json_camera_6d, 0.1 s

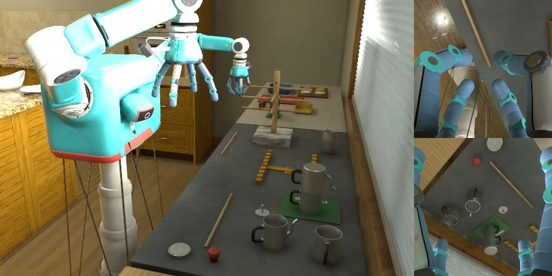R -53 -100 895, 0 94 33, 28 -32 91, 126, tips 0 -73 123, 72 0 123, 0 72 123, -72 0 123. L 147 -216 1822, -2 94 34, 99 -3 14, 33, tips 0 23 123, 24 0 123, 0 -23 123, -23 0 123. Base. Camera 664, 0 -94 -33
{"right": {"position": [-0.053, -0.100, 0.895], "rotation": [-0.961, -0.094, 0.259, 0.276, -0.317, 0.907], "gripper": 0.126, "thumb": [0.000, -0.073, 0.123], "index": [0.072, 0.000, 0.123], "middle": [0.000, 0.072, 0.123], "ring": [-0.072, 0.000, 0.123]}, "left": {"position": [0.147, -0.216, 1.822], "rotation": [-0.143, -0.340, 0.930, 0.990, -0.034, 0.140], "gripper": 0.033, "thumb": [0.000, 0.023, 0.123], "index": [0.024, 0.000, 0.123], "middle": [0.000, -0.023, 0.123], "ring": [-0.023, 0.000, 0.123]}, "base": [0.000, 0.000, 0.000]}

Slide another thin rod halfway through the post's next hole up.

{"right": {"position": [-0.053, -0.100, 0.895], "rotation": [-0.961, -0.094, 0.260, 0.276, -0.318, 0.907], "gripper": 0.126, "thumb": [0.000, -0.073, 0.123], "index": [0.072, 0.000, 0.123], "middle": [0.000, 0.072, 0.123], "ring": [-0.072, 0.000, 0.123]}, "left": {"position": [0.139, -0.195, 1.818], "rotation": [0.162, -0.332, 0.929, 0.987, 0.069, -0.148], "gripper": 0.032, "thumb": [0.000, 0.023, 0.123], "index": [0.023, 0.000, 0.123], "middle": [0.000, -0.022, 0.123], "ring": [-0.023, 0.000, 0.123]}, "base": [0.000, 0.000, 0.000]}
